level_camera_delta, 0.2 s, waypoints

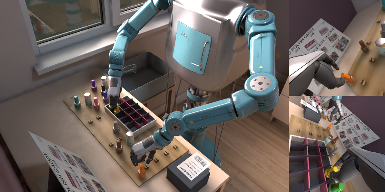R -123 837 925, 0 100 -3, -18 -3 -98, 7, tips 15 30 124, 16 59 126, 7 45 63. L 0 818 590, -5 100 -2, 96 5 28, 17, tips 15 -24 124, 15 -69 126, 7 -43 74. Base. Camera 922, 1 64 76, 100 -1 0

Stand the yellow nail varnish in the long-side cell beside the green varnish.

R500498500499501501502t500498500i500502500m500499501 L500499500t500500500i500500500m500500499 B501500500
